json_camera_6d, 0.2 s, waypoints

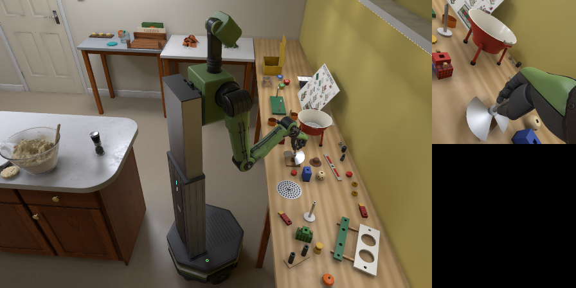R 444 20 1581, -2 78 63, 90 -26 34, 4, tips 15 36 124, 24 54 126, 6 56 125, -10 41 59. Base. Camera 1116, 2 -78 -63
{"arm": {"position": [0.444, 0.020, 1.581], "rotation": [-0.429, -0.575, 0.697, 0.903, -0.259, 0.342], "gripper": 0.004, "thumb": [0.015, 0.036, 0.124], "index": [0.024, 0.054, 0.126], "middle": [0.006, 0.056, 0.125], "ring": [-0.010, 0.041, 0.059]}, "base": [0.000, 0.000, 0.000]}

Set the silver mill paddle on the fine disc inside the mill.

{"arm": {"position": [0.448, -0.021, 1.553], "rotation": [-0.433, -0.573, 0.696, 0.901, -0.261, 0.345], "gripper": 0.000, "thumb": [0.016, 0.044, 0.122], "index": [0.023, 0.051, 0.124], "middle": [0.006, 0.053, 0.124], "ring": [-0.010, 0.042, 0.057]}, "base": [0.000, 0.000, 0.000]}
